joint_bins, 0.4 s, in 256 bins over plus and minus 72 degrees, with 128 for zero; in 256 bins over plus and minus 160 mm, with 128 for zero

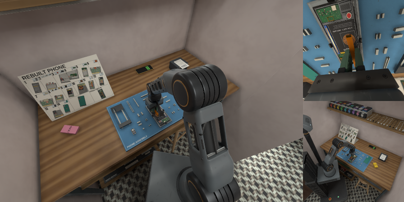R joints -32 32 108 0 39 -9, 434 234 60, 0 0 -100, -65 76 0, 11. Torso joints 526. Base. Head 10 53. Camera 13 179 696, 60 10 -80, 17 -99 0

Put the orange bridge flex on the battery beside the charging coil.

136 125 137 128 122 120 25 128 128 128 128 128 128
